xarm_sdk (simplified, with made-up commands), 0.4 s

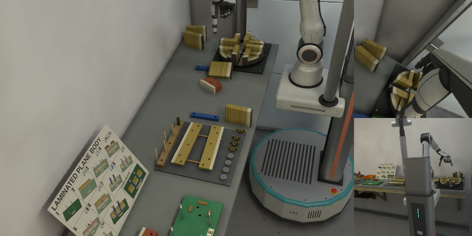R 542 -129 1104, 0 0 -100, -7 -100 0, 99, tips 21 -15 175, 21 148 176, 9 62 106, -14 57 93, -30 55 85. Base. Camera 47 1688 2164, 30 -67 -68, -94 -33 -9
arm.set_servo_cartesian([542.3, -129.2, 1103.6, 180.0, 0.1, -4.2])
arm.set_gripper_position(616)
arm.move_thumb(21.0, -15.2, 174.9)
arm.move_index(21.4, 148.1, 176.3)
arm.move_middle(8.8, 61.7, 105.9)
arm.move_ring(-13.9, 57.1, 93.2)
arm.move_little(-30.1, 55.1, 84.5)
base.move(0.0, 0.0, 0.0)

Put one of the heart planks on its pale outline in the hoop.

arm.set_servo_cartesian([542.4, -128.4, 1103.6, 180.0, 0.1, -4.2])
arm.move_thumb(20.8, -16.0, 174.7)
arm.move_index(22.1, 148.1, 176.6)
arm.move_middle(9.2, 62.3, 105.8)
arm.move_ring(-13.7, 56.9, 93.2)
arm.move_little(-29.7, 55.2, 84.5)
base.move(1.3, 70.7, 0.1)
